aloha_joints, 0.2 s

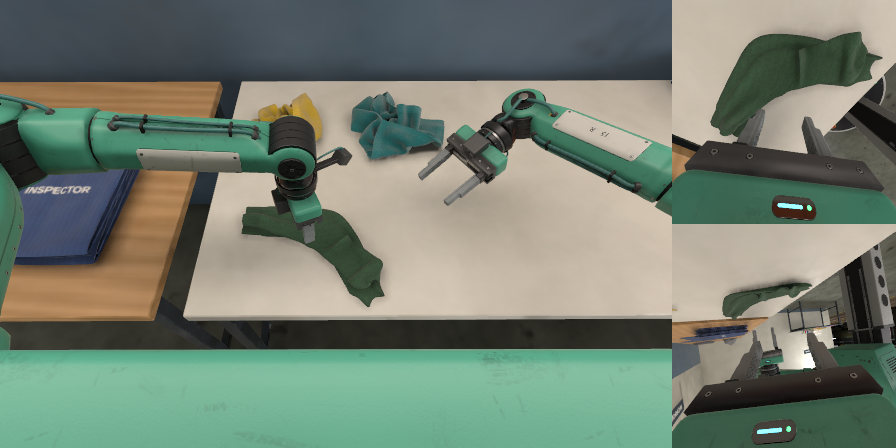R joints 64 50 -78 83 -42 84 -99, 536 -202 160, -48 76 -45, -85 -53 0, 66. L joints 79 29 -97 113 76 -82 17, 476 65 113, 0 0 -100, -93 -37 0, 56. Torso joints 688. Base. Head 0 57. Camera 126 -1 664, 54 0 -84, 0 -100 0
[1.384, 0.512, -1.700, 1.974, 1.325, -1.435, 0.303, 0.51, 1.111, 0.867, -1.369, 1.456, -0.733, 1.466, -1.726, 0.60, 0.688, 0.000, 0.000, 0.000, -0.002, 1.000]

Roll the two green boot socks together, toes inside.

[1.362, 0.457, -1.706, 1.972, 1.303, -1.441, 0.380, 0.53, 1.085, 0.838, -1.356, 1.407, -0.663, 1.480, -1.754, 0.60, 0.687, 0.000, 0.000, 0.000, -0.002, 1.000]
